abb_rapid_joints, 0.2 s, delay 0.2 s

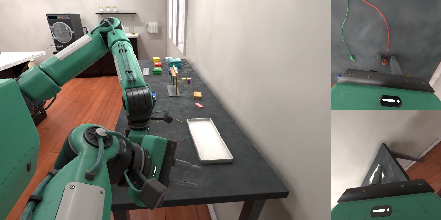R joints 95 40 -83 133 43 -85 139, 563 -90 146, 82 17 -54, -34 -61 -71, 22. L joints -57 146 57 123 107 -65 65, 457 134 12, 0 0 -100, -21 -98 0, 28. Torso joints 498. Camera 479 -326 436, 11 87 -48, 99 -13 -1
T_ROB_R: MoveAbsJ [95.0,40.5,-83.4,132.6,42.8,-85.0,139.4], vmax, fine, tool0;
T_ROB_R: g_MoveTo 22.3;
T_ROB_L: MoveAbsJ [-57.1,146.1,56.5,123.2,106.8,-64.9,65.4], vmax, fine, tool0;
T_ROB_L: g_MoveTo 27.6;
Set_torso [497.6];

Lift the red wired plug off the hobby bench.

T_ROB_L: MoveAbsJ [-57.1,146.1,56.5,123.2,106.9,-65.0,65.4], vmax, fine, tool0;
T_ROB_L: g_MoveTo 0.0;
